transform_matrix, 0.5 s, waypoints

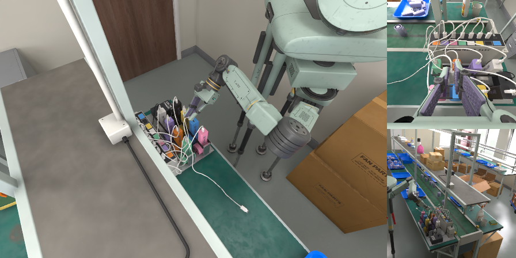R 290 -484 254, 46 -53 -71, -76 -65 0, 11. Base. Camera 831 -431 928, -57 -4 -82, -8 100 0
matrix: 0.463 -0.757 0.460 0.290 -0.541 -0.653 -0.530 -0.484 0.702 -0.003 -0.712 0.254; gripper: 0.011
base: 0.000 0.000 0.000

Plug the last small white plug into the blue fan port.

matrix: 0.459 -0.761 0.459 0.280 -0.538 -0.649 -0.538 -0.500 0.707 0.000 -0.707 0.210; gripper: 0.000
